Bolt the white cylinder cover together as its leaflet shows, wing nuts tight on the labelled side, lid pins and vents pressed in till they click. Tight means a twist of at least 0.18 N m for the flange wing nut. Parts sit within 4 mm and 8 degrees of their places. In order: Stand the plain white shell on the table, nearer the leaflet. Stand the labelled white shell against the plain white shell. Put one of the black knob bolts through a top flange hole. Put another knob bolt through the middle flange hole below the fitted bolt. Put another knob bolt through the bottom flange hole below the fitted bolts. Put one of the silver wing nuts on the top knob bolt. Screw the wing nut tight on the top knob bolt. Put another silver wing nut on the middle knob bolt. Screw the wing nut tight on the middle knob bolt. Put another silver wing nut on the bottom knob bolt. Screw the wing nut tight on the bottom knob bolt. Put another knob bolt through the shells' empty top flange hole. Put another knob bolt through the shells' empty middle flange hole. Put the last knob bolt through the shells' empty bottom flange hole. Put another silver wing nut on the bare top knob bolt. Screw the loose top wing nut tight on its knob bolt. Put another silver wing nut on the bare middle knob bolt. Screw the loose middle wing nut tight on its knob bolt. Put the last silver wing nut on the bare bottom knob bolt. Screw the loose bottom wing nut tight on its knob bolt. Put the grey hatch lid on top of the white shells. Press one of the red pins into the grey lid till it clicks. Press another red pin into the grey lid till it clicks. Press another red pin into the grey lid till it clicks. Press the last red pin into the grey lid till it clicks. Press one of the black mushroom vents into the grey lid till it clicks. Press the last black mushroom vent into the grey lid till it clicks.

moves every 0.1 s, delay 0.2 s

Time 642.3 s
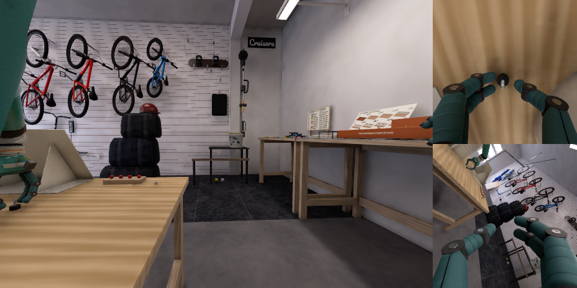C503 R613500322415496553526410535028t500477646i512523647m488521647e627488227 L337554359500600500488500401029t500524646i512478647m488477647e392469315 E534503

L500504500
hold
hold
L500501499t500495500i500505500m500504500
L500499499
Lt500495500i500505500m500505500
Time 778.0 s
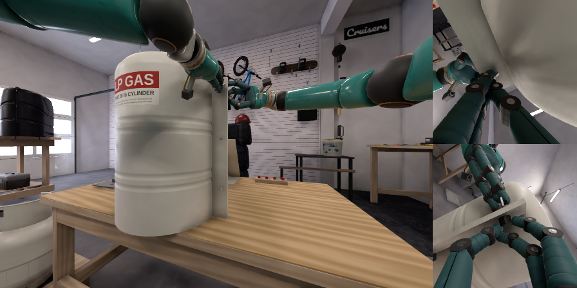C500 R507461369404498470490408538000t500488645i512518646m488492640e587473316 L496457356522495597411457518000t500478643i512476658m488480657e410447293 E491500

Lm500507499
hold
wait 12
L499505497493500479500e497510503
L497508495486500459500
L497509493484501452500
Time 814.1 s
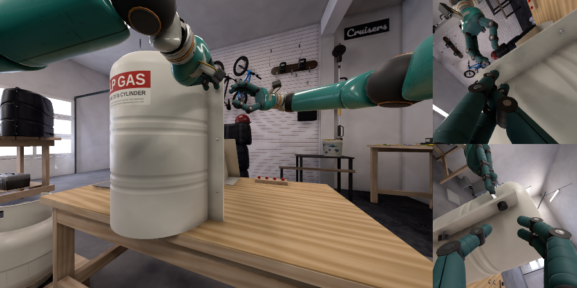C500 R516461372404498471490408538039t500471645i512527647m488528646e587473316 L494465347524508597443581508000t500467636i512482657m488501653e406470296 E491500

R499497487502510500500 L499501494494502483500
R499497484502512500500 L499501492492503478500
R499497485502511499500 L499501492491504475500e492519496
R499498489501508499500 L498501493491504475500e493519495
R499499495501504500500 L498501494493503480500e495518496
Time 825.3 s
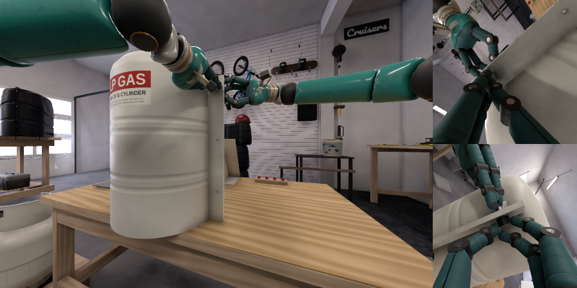C500 R504460364401500488495407537004t500485645i512516647m488496642e601473309 L494465353530506595432571517000t500477643i512470658m488484656e402467293 E491500

Rt500499500i500501500m500502500 L505506494483500458500t500482487i500546487m500513497e505533504
R500500501t500498500i500503500m500503501 L504506490481500453500t500484489i500545486m500515497e506537503
Rt500497500i500504500m500505501 L501505489485500463500t500482487i500537489m500510498e505531501
Rt500492499i500507499m500515502 L499503491493500482500t500484489i500514497m500507499e501516499
Rt500492500m500520503 L502500489498500495500t500481486i500507499m500506499
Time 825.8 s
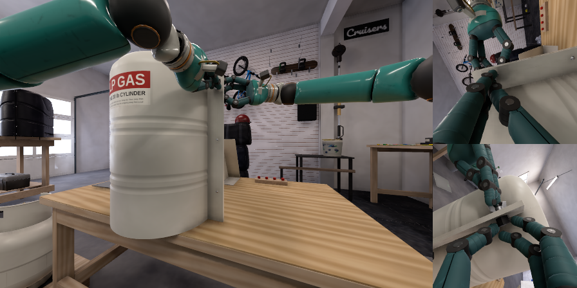C500 R504460365401500488495407536008t500482646i512518647m488498642e601473309 L497466350534508594481598498000t500478643i512481657m488482657e404480295 E491500

Rt500497500i500502499m500519503 L507500483t500484489i500505499m500506499
R503501501 L510500481500500499500t500483487i500507499m500506499
R508500501i500499500m500507501 L509500484t500485489m500509499
R516500502m500504501 L506500490t500483488m500510498
R522500503 Lt500485489m500509499
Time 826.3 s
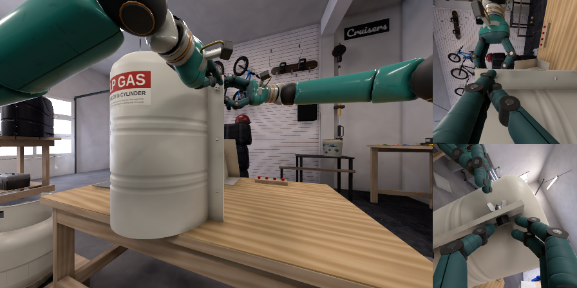C500 R504460365401501488495407537028t500476645i512523646m488519645e601473309 L499467342536509593497600492000t500476642i512478657m488479657e407484296 E491500

R522500504 Lt500483487m500506499
R518500504 Lt500485489m500510499
R511500502 Lt500484488m500509499
Lt500485489
Lt500484488
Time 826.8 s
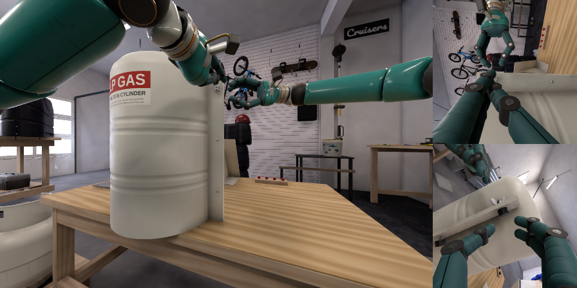C500 R514460366401501488495407537029t500476645i512523646m488523646e604473307 L501467339535508593497600492000t500476642i512477657m488478658e409484297 E491500

R500500500 Lt500485489
Lt500483488
Lt500489492i500506499m500507499
Lt500514507i500491500m500491500
Lt500546514i500475498m500467496
Lt500578509i500453491m500455492
Lt500585497i500462492m500457490
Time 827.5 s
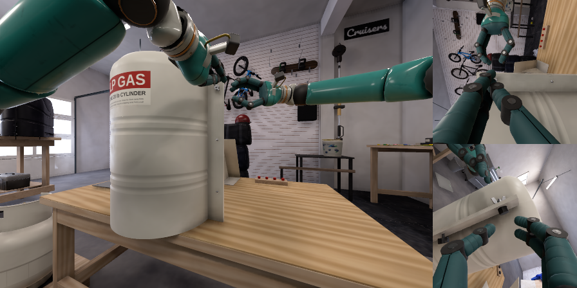C500 R516460367401501488495407537029t500476645i512523646m488523646e604473307 L501467339535508593497600492000t500481644i512475657m488476658e409484297 E491500

Li500471491m500472491
Lm500482492
Li500493497m500486493
Lm500489494
L497499498499499501500t500493499i500507499m500503496
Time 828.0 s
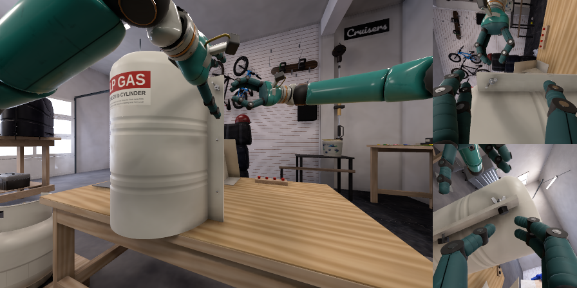C500 R516460367401501488495407537029t500476645i512523646m488523646e604473307 L501467339535508593497600492126t500574647i512428648m488433651e409484297 E491500

L492498495498498504500t500489500i500512500m500508497
L483496491496496507500t500489499i500511499e493480498
L473495486493494511500t500491499i500510499m500504497
L463494482490492515500t500493500i500511500m500508499
L455495479488491518500t500494500i500512500m500510499
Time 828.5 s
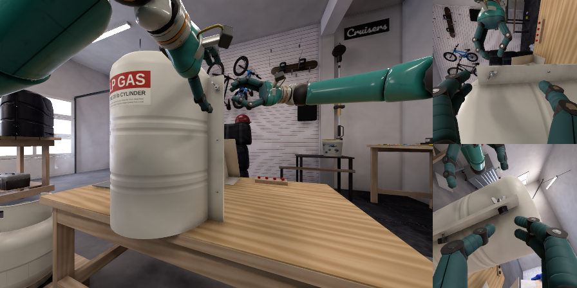C500 R516460367401500488495407537029t500476645i512523646m488523646e604473307 L495466336530515594490599487107t500563646i512439647m488438648e408480297 E491500

L450497478486492520500t500494500i500512500m500511500e474459481
L448500479485493520500t500493500i500512500m500512500e464449468
L447502481484495518500t500493500i500512500m500512500e461461462
L446505483483496517500t500492500i500512500m500512500e461472457
L446509484482498516500t500492500i500512500m500512500e464482455
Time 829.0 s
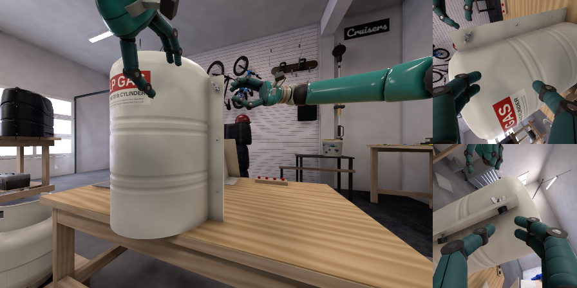C500 R516460367401500488495407536029t500476645i512523646m488523646e604473307 L468465325507544589461584462080t500552646i512457647m488454647e395460287 E491500

L447510485482499514500t500491500i500512500m500512500e467493457
L446512486482501513500t500491500i500512500m500512500e469501456
L446514488483502512500t500489500i500511500m500512500e473504455
L447516489483503511500t500488500i500505500m500511500e477504454
L447518489483504510500t500488500i500504500m500505500
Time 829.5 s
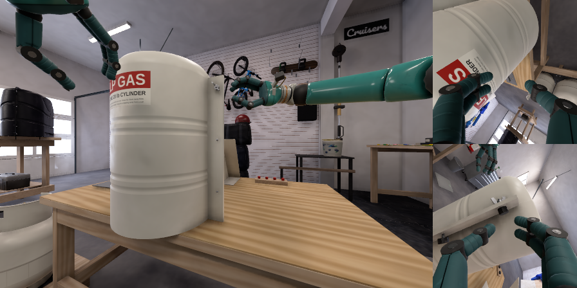C500 R516460367401501488495407537029t500476645i512523646m488523646e604473307 L438471316491571570442554438049t500539646i512475647m488472647e375452262 E491500

L447518490484505509500t500487500m500504500
L446520491484506508500t500498499i500503499m500503499
L447521491484507507500t500496499i500505499m500506499
L448522492485507506500i500501500m500501500
L448523492485508505500t500494499i500502500m500502500
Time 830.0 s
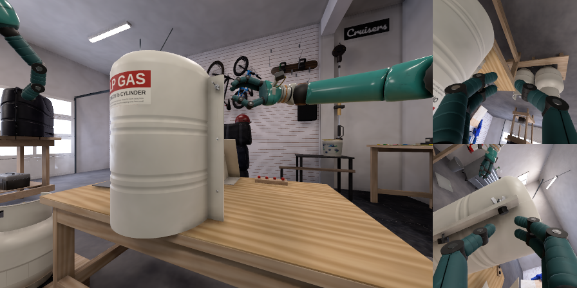C500 R516460367401501488495407537029t500476645i512523646m488523646e604472307 L408481309483587546429522433027t500525645i512481646m488481646e365453236 E491500

L449524492486509504500t500494499i500502499m500502499
L448525492487510503500t500501500i500499500m500499500
L448525492487511502500t500500501m500498501
L449526492488511501500
L449528492488512501500
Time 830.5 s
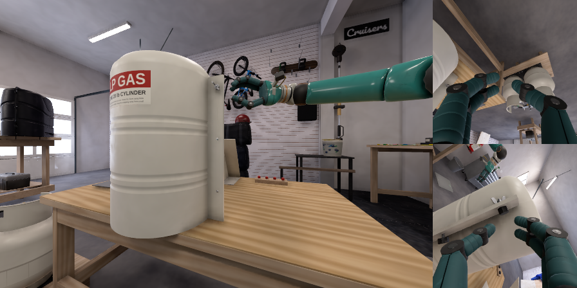C500 R516460367401500488495407537029t500476645i512523646m488523646e604472307 L379495304484596524418500443020t500520645i512483646m488483646e365451220 E491500

L450528492489514500500m500499500
L451528491490516499500
L452528490492518498500
L454528489493519498500
L459526488494521498500
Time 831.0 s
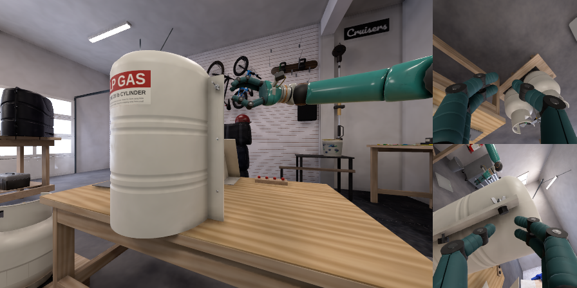C500 R516460367401501488495407537029t500476645i512523646m488523646e604472307 L351510298490599507406493468021t500520645i512482646m488481647e365451219 E491500

L464523487495523498500
L470519487497523497500
L478515488498521497500
L485510490499517498500
L492505493500512499500
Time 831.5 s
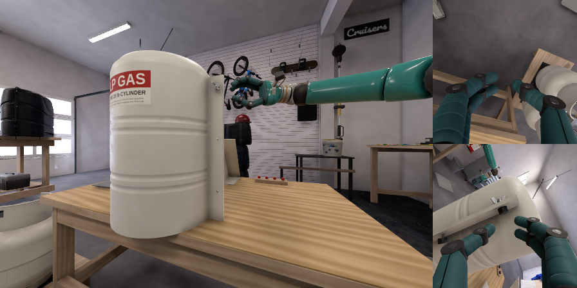C500 R516460367401501488495407537029t500476645i512523646m488523646e604472307 L332523291498600500400498508021t500520645i512482646m488481647e364454223 E491500

L496503496500507500500
hold
hold
hold
hold
hold
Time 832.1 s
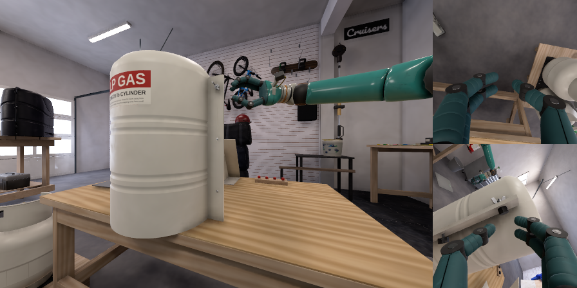C500 R516460367401501488495407537029t500476645i512523646m488523646e604472307 L328526288500600500403500524021t500520645i512482646m488481647e364455223 E491500

B501502498
B502504495
B502507491
B503511487
B505514483
B506516480
B507518477
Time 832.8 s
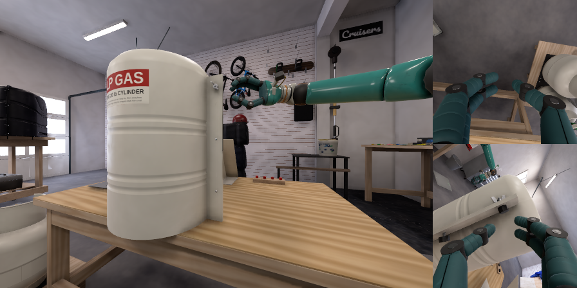C500 R516460367401500488495407537029t500476645i512523646m488523646e604472307 L328525288500600500403500524021t500520645i512482646m488481647e363455223 E491500

B508521474
B509524470
B510526467
B511528465
L500500500 B512530463
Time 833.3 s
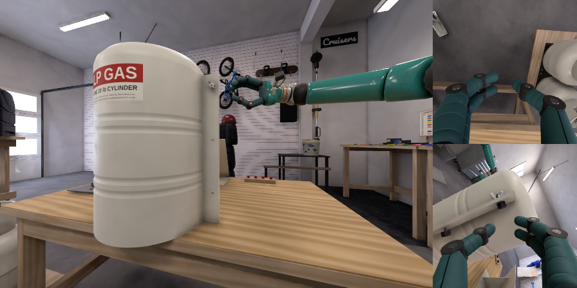C500 R516460367401500488495407537029t500476645i512523646m488523646e604472307 L328525288500600500403500524021t500520645i512482646m488481647e364455223 E491500

B512531460
B513533458
B514535456
B515536455
B515536454
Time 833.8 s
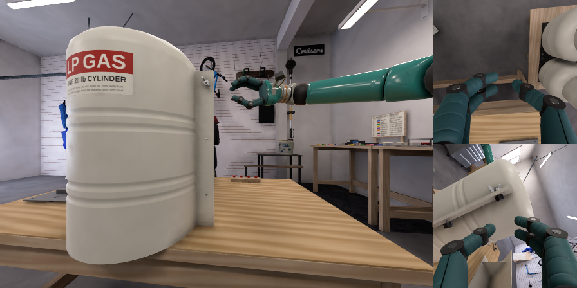C500 R516460367401500488495407537029t500476645i512523646m488523646e604472307 L328525288500600500403500524021t500520645i512482646m488481647e363455223 E491500

B515537453
B515538452
B515538452
B515538452
B515538452
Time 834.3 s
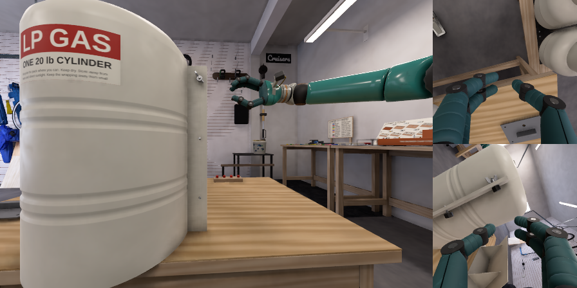C500 R516460367401500488495407537029t500476645i512523646m488523646e604472307 L328525288500600500403500524021t500520645i512482646m488481647e364455223 E491500

B515538452
B515537453
B514536455
B514535456
B513534458
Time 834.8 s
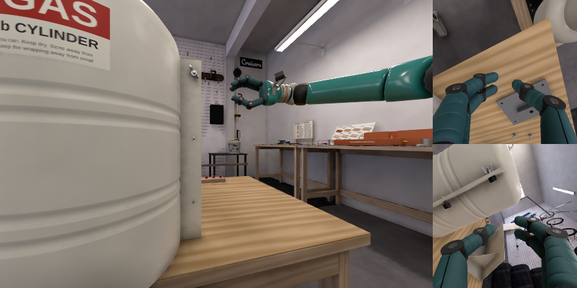C500 R516460367401501488495407537029t500476645i512523646m488523646e605472307 L328526288500600500403500524021t500520645i512482646m488481647e364455223 E491500

B512532460
B512530462
B512528464
B510526467
B509524470
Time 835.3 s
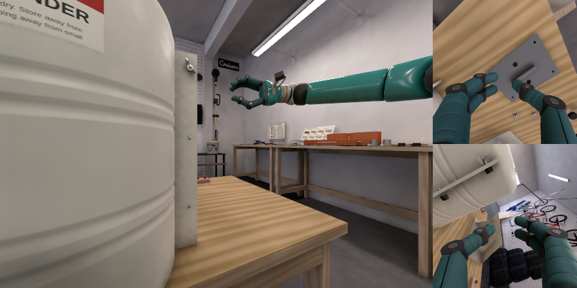C500 R516460367401501488495407536029t500476645i512523646m488523646e605472307 L328525288500600500403500524021t500520645i512482646m488481647e364455223 E491500

B508522472
B507519476
B506517479
B505514483
B504511486
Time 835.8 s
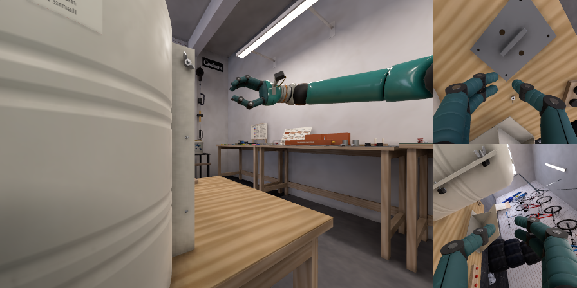C500 R516460367401501488495407537029t500476645i512523646m488523646e605472307 L328526288500600500403500524021t500520645i512482646m488481647e364455223 E491500

B503508490
B502505494
B501502497
hold
hold
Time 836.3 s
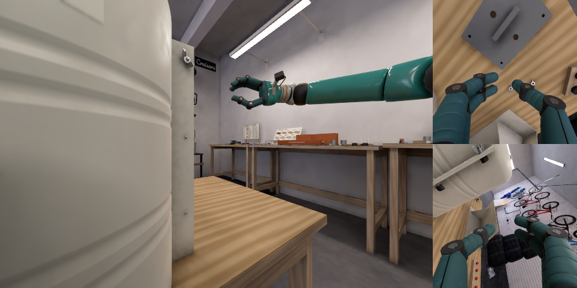C500 R516460367401501488495407537029t500476645i512523646m488523646e605472307 L328526288500600500403500524021t500520645i512482646m488481647e364455223 E491500

hold
hold
E507501
E529505
E561510
E593516
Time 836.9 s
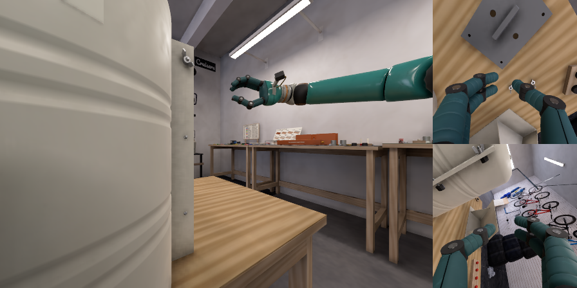C500 R516460367401501488495407537029t500476645i512523646m488523646e605472306 L329525289500600500403500524021t500520645i512482646m488481647e364455224 E492500

E614519
E619520
E606518
E577514
hold
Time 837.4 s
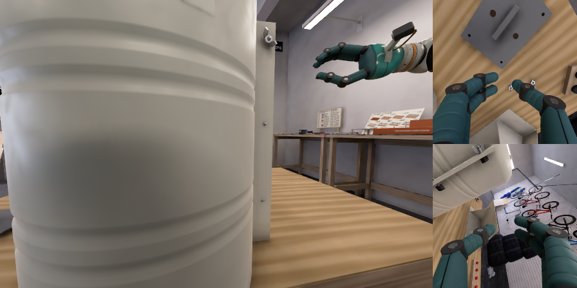C505 R579458343406501535512407535029t500476645i512523646m488523646e630470249 L377523360500600500425500566021t500520645i512482646m488481647e378453286 E519505

hold
hold
hold
hold
hold
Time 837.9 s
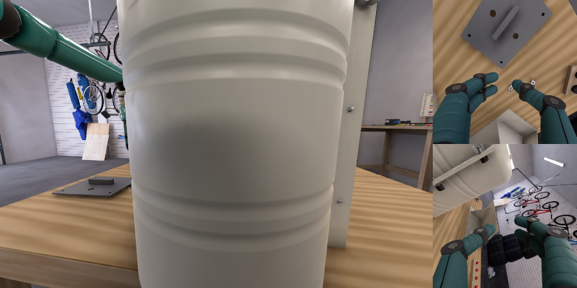C507 R607457318419501558521407530029t500476645i512523646m488523646e632469214 L417522388500600500445500583021t500520645i512482646m488481647e398452316 E534507

hold
L503504503
L506510507
L511518513499500499500
L516524518
L520532523
L522536526
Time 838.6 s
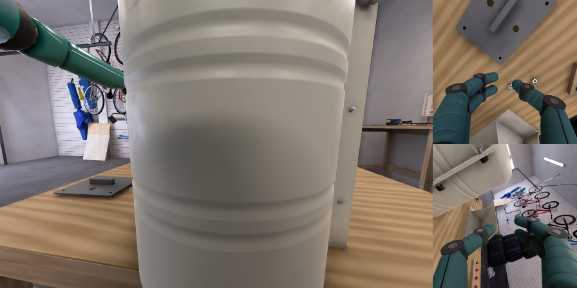C507 R607457318419501558521407530029t500476645i512523646m488523646e632469214 L420528392501600499445501583021t500520645i512482646m488481647e401455320 E534507

L521533524
L517527520
L513519514
L508512508501500501500
L503505504
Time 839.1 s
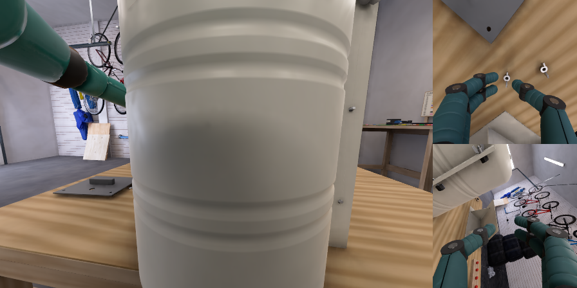C507 R607457318419501558521407530029t500476645i512523646m488523646e632469214 L431545404501600499445502583021t500520645i512482646m488481647e414469332 E534507

hold
hold
L500500500
L500501500
L499504501
L498509502
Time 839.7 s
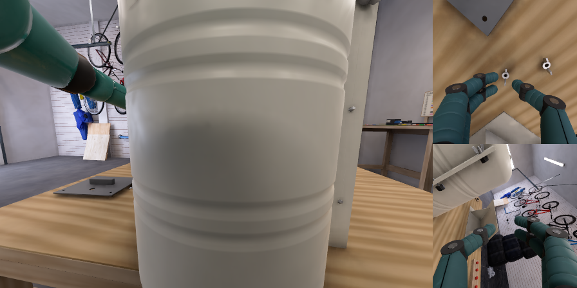C507 R607457318419501558521407530029t500476645i512523646m488523646e632469214 L432547405500600500445500583021t500520645i512482646m488481647e417472334 E534507

L499514502
L500518501
L499515500
L499511500
L500506500
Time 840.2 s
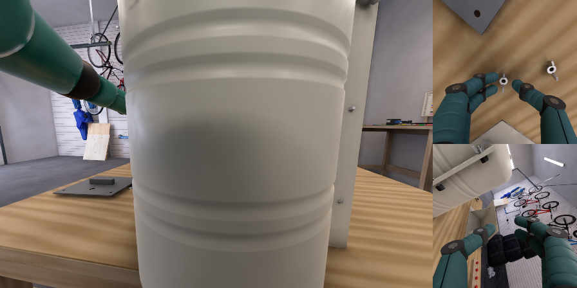C507 R607457318419501558521407530029t500476645i512523646m488523646e632469214 L432554406500600499445500583021t500520645i512482646m488481647e418475335 E534507

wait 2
Lt500496500i500503500m500504500
Lm500505500
Lt500495500i500504500
Lt500495500i500504500m500505500
Lt500495500i500504500m500505500
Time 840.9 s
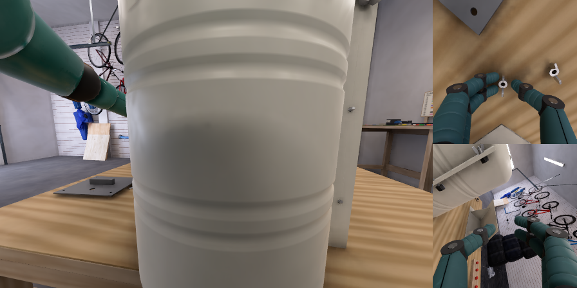C507 R607457318419500558521407530029t500476645i512523646m488523646e632469214 L431555406500600500445500583017t500518645i512484646m488483647e419477335 E534507

Lt500495500i500504500m500505500
Lt500495500i500504501m500505500
Lt500499500i500504501m500501500
Li500505500
Lt500495498i500502499m500503499
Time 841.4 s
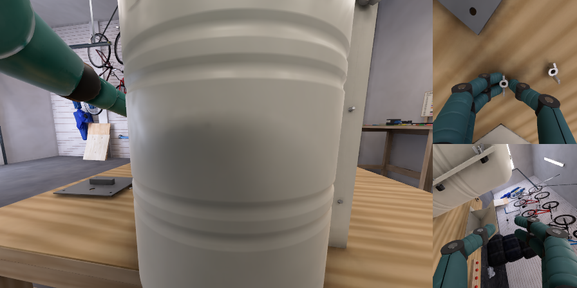C507 R607457318419500558521407530029t500476645i512523646m488523646e632469214 L431555407500600500445500583008t500514646i512489647m488489647e418477335 E534507

Lt500492497i500503498m500505498
Li500502498
hold
Li500503499
hold
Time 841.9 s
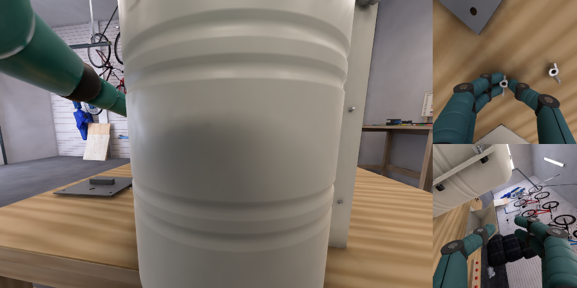C507 R607457318419500558521407530029t500476645i512523646m488523646e632469214 L431555406500600500445500583006t500513646i512490646m488490647e419477335 E534507

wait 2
L501500499
L501497499
L500489500
L500482500
L500482500
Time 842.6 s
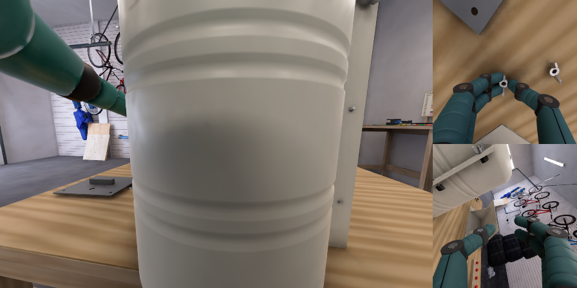C507 R607457318419501558521407530029t500476645i512523646m488523646e632469214 L432555406500600500445500583005t500512645i512490646m488490647e418476335 E534507

L500485500
L500491500
hold
hold
R503506499t500495500i500504500m500505500 L498494497e496492497
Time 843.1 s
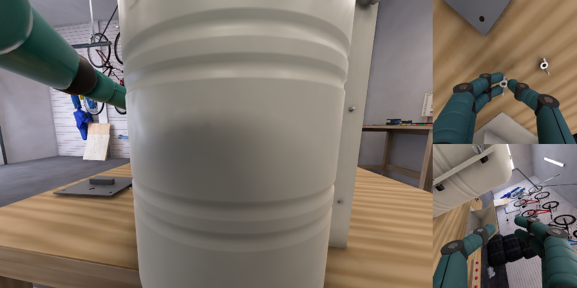C507 R607457318419500558521407530029t500476645i512523646m488523646e632469214 L432547406500600500445500583005t500512645i512490646m488490647e417473334 E534507

R507514497499501499500i500505500 L496485494e491484493
R513525494497502499500 L492473489e484481489
R517535491496503498500t500498500 L490464484
R521545490496504497500 L488459483500500500500
R524551489495504497500 L489460483
